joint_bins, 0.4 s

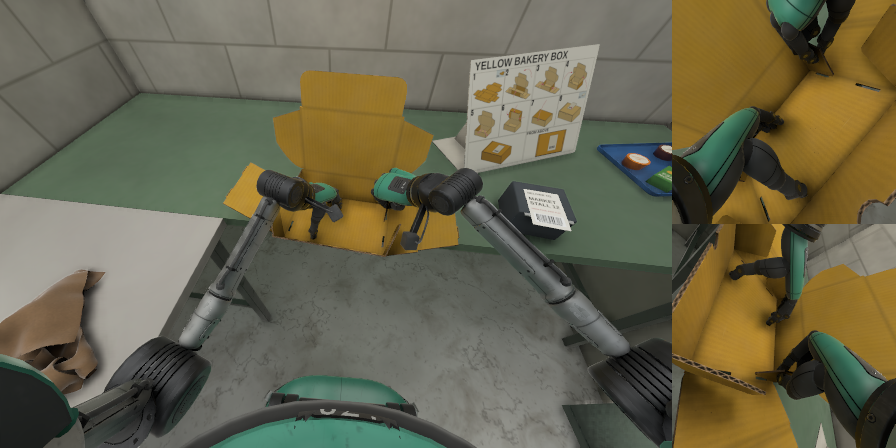R joints 31 34 -38 110 34 -58 -21, 535 -89 60, 41 -12 -90, 50 86 12, 0, tips 13 40 122, 17 50 125, 6 45 62, -10 43 56, -22 42 51. L joints 21 8 -22 103 16 -75 -3, 518 62 15, 3 -1 -100, -89 46 -3, 96, tips 16 12 122, 21 -104 125, 2 -107 125, -12 -105 121, -28 -103 103. Torso joints 258. Base. Head 4 46. Camera 124 5 504, 61 5 -79, 7 -100 -1

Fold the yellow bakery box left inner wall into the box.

127 129 128 129 128 128 128 0 128 128 128 128 128 128 128 128 128 128 128 128 128 128 128 134 154 131 166 157 119 136 255 126 132 128 128 127 129 130 124 127 128 128 128 128 128 128 128 128 128 128 128 128
